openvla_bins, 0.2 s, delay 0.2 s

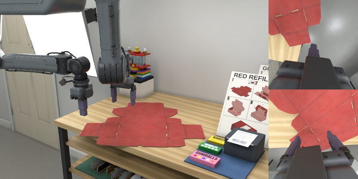R -51 56 1366, 2 95 30, 88 13 -47, 94. L -220 100 1233, 2 95 30, -48 27 -84, 0. Base. Camera 588, -2 -95 -30

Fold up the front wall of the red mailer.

128 128 128 128 128 128 255 128 128 128 128 128 128 0 126 80 144
